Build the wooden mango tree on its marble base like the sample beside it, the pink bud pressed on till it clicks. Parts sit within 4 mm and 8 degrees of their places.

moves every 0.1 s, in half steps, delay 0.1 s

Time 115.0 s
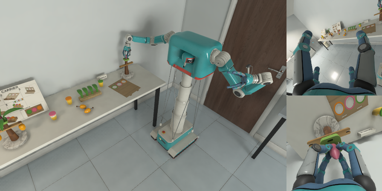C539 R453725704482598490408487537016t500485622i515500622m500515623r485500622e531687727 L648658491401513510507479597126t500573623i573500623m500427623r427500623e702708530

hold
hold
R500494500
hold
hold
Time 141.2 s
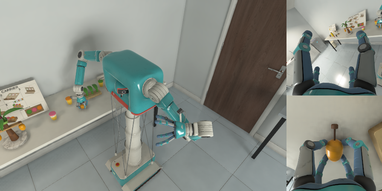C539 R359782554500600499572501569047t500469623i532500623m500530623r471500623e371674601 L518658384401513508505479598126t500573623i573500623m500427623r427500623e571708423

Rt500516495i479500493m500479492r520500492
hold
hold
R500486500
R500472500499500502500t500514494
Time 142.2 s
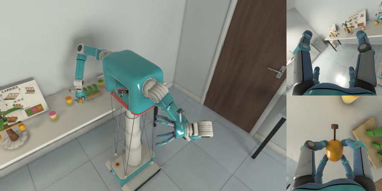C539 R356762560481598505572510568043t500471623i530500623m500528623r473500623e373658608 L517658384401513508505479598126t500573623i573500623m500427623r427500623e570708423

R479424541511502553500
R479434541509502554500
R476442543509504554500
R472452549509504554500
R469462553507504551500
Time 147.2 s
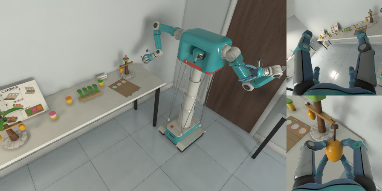C539 R507741713422559520555550567043t500471623i530500623m500528623r473500623e544652747 L680658515401513509506479598126t500573623i573500623m500427623r427500623e733708554

Ri480498492m503480492r518498493 B490500500
Ri479498492m503480492r518498493 B495500500
Ri479498492m503480492r518498493
Ri479498492m503480492r518498493
Ri479498492m503480492r518498493
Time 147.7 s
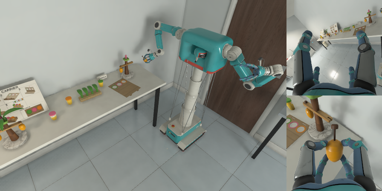C539 R509741715422559520555550567043t500471623i530500623m500528623r473500623e546652749 L682658517401513509506479598126t500573623i573500623m500427623r427500623e736708556

Ri479498492m503480492r518498493
Ri479498492m503480492r518498493
Ri479498492m503480492r518498493
Ri479498492m503481492r518498493
Ri479498492m503481492r518498493
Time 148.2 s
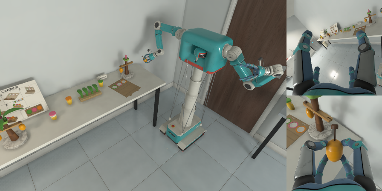C539 R509741715422559520555550567043t500471623i530500623m500528623r473500623e546652749 L682658517401513509506479598126t500573623i573500623m500427623r427500623e735708556

Ri479498492m503481492r518498493
R499498502i479498492m503481492r518498493
R490498511501502509500i479498492m503481492r517498493
R476500526505504521500i479498492m503481492r517498493
R461514546508508531500i479498492m504481492r517498493
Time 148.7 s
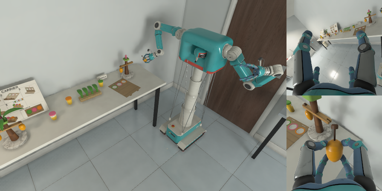C539 R507741718418553522552553567043t500471623i530500623m500528623r473500623e546654749 L682658517401513509506479598126t500573623i573500623m500427623r427500623e735708556

R449530560511512540500i479498492m504481492r517498493
R449554560512512544500i479498492m504481492r517498493
R454574552513510543500i479498492m504481492r517498493
R449578531511506540500i479498492m504481492r517498493
R440572508509502535500i479498492m504481492r517498493
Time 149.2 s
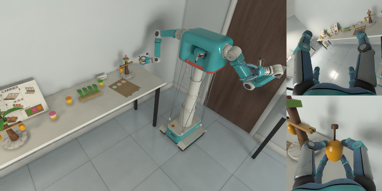C539 R492756732407516534536563569043t500471623i530500623m500528623r473500623e550682745 L682658517401513509506479598126t500573623i573500623m500427623r427500623e735708556

R440548485505502523500i479498492m504481492r517498493
R447518469501500509500i479498492m504481493r517498493
R465500473i479498492m504481493r517498493
Ri479498492m504481493r517498493
R498498499i479498492m504481492r517498493
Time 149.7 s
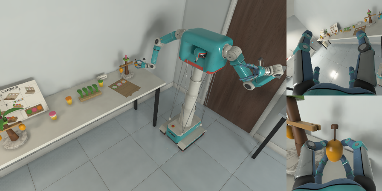C539 R481762727406505534529565570043t500471623i530500623m500528623r473500623e549694735 L682658517401513509506479598126t500573623i573500623m500427623r427500623e735708556

Ri479498492m504481492r517498493
Ri479498492m504481492r517498493
R491496490i479498492m504481493r517498493
R478496479502500501500i479498492m504481493r517498493
R467498473i479498492m504481493r517498493
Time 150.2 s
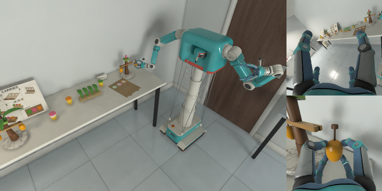C539 R479762725406505534529564571043t500471623i530500623m500528623r473500623e548695734 L682658517401513509506479598126t500573623i573500623m500427623r427500623e735708556

R467498473502500501500i479498492m504481493r517498494
R473498475i479498492m504481493r517498494
R479498482i479498492m504481493r517498494
R483498483i479498492m504481493r517498493
R482498485i479498492m504481493r517498493
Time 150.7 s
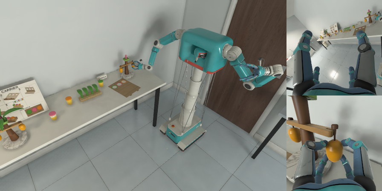C539 R472762719406504534529564571043t500471623i530500623m500528623r473500623e546697728 L682658517401513509506479598126t500573623i573500623m500427623r427500623e735708556

R487500489i479498492m504481493r517498493
R493504495i479498492m504481493r517498493
Ri479498492m504481493r517498493
Ri479498492m504481493r517498494
Ri479498492m504481493r517498494
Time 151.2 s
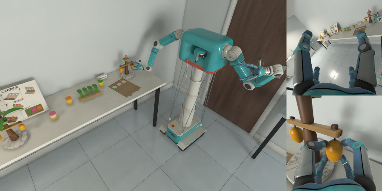C539 R470763717406504534529564571043t500471623i530500623m500528623r473500623e545698726 L682658517401513509506479598126t500573623i573500623m500427623r427500623e735708556

Ri479498492m504481493r517498494
Rt500513496i481498493m503483494r515498494
Rt500506499i491499498m502492498r507499498
Rt500499500i501500500m500501500r499500500
Rt500498500i502500500m500502500r498500500
R500498500t500497500i503500500m500503500r497500500
Rt500497500i503500500m500503500r497500500
